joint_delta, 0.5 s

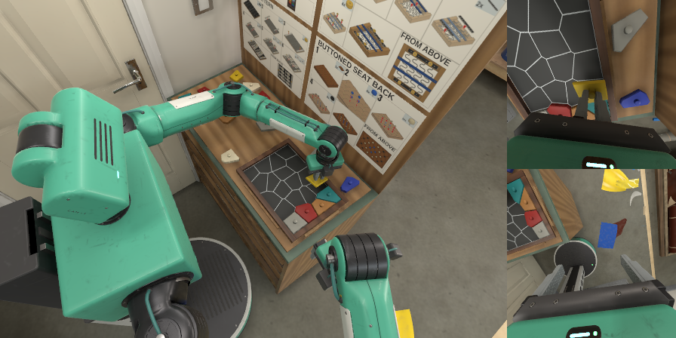R joints 93 66 -69 132 -73 106 -112, 403 -289 297, 0 0 -100, 0 -100 0, 110. L joints 71 17 -75 85 71 -97 139, 622 27 87, 0 1 -100, 97 -25 -1, 13. Torso joints 661. Base. Camera 215 -320 965, 21 47 -86, 90 -44 -2

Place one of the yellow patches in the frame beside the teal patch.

R500500500500500500500500 L496484500485493506515488 B500500500
